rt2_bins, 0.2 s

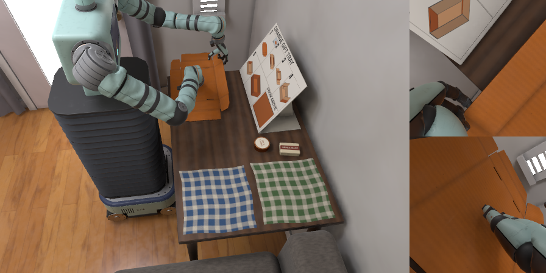R 399 76 3, 21 -17 -96, 14 98 -14, 26, tips 46 87 62, 23 121 81, 5 130 85. L 498 254 50, -47 4 -88, -88 6 47, 46, tips 13 0 101, 12 -81 102, 5 -36 62. Base. Camera 290 -987 1063, 7 60 -79, 99 -13 -1

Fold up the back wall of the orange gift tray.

0 128 128 128 128 128 128 221 128 128 128 128 128 128 127 127 129 122 129 132 128 128 128 121 128 128 128 129 129 128 128 128 128 128 128 128
